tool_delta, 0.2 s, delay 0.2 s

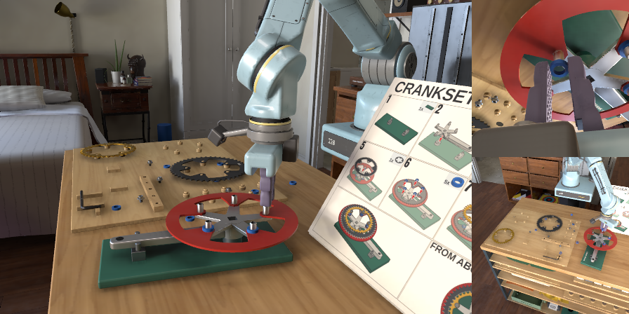R 54 236 587, 1 100 0, -26 0 -97, 15. Base. Camera 1156, 0 29 96, 100 -1 0

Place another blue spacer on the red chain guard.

R500501516500500500495 B500500500
